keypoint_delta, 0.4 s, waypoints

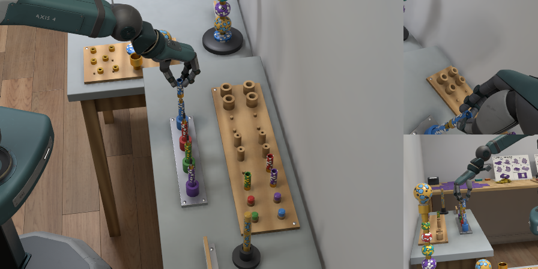R -78 1057 1165, 0 100 0, 95 0 30, 7, tips 15 34 124, 24 56 126, 6 57 125. Base. Camera 1210, -2 73 68, 100 2 0

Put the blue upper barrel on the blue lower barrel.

R500520500507500503493500497t501508497i499495498m500496499 B499500500
